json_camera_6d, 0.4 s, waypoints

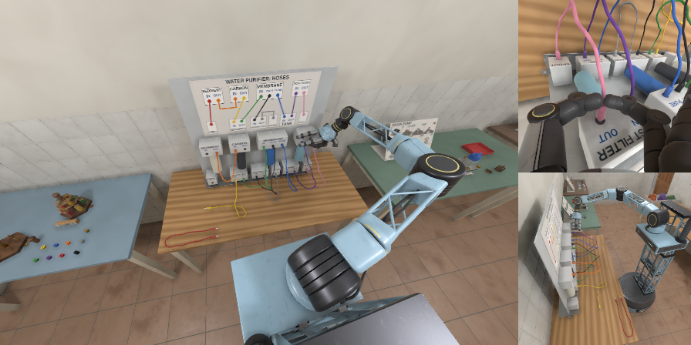R 343 -169 1111, -50 46 73, -85 -12 -51, 0, tips 0 -15 159, 30 125 157, 0 9 162, -30 125 157. Base. Head -16 50. Camera 1887, 0 -64 -77
{"arm": {"position": [0.343, -0.169, 1.111], "rotation": [0.152, 0.878, -0.454, -0.852, -0.117, -0.511], "gripper": 0.000, "thumb": [0.000, -0.015, 0.159], "index": [0.030, 0.125, 0.157], "middle": [0.000, 0.009, 0.162], "ring": [-0.030, 0.125, 0.157]}, "base": [0.000, 0.000, 0.000], "head": [-0.279, 0.873]}

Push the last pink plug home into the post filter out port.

{"arm": {"position": [0.340, -0.176, 1.118], "rotation": [0.152, 0.878, -0.454, -0.852, -0.117, -0.511], "gripper": 0.000, "thumb": [0.000, -0.003, 0.152], "index": [0.030, 0.113, 0.166], "middle": [0.000, -0.007, 0.151], "ring": [-0.030, 0.113, 0.166]}, "base": [0.000, 0.000, 0.000], "head": [-0.278, 0.872]}
